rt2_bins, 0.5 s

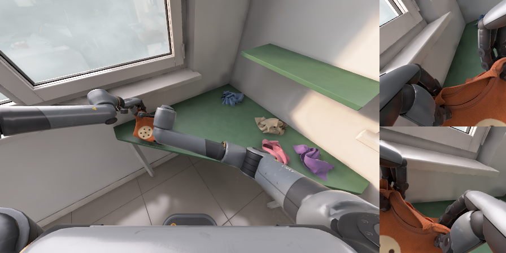R 582 149 912, 17 33 -93, 98 -18 12, 3, tips 16 36 123, 24 55 124, 6 55 124, -13 49 121. L 617 261 915, 6 -16 -99, -92 37 -12, 1, tips 17 -37 123, 24 -55 125, 6 -54 125, -13 -48 121. Base. Head 0 50. Camera 127 0 1407, 64 0 -77, 0 -100 0

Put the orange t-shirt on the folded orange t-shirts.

0 138 125 116 135 134 126 255 128 128 128 128 128 128 128 128 128 128 128 128 139 125 116 139 133 129 255 128 128 128 128 128 128 128 128 128 128 128 128 128 128 128 128 128
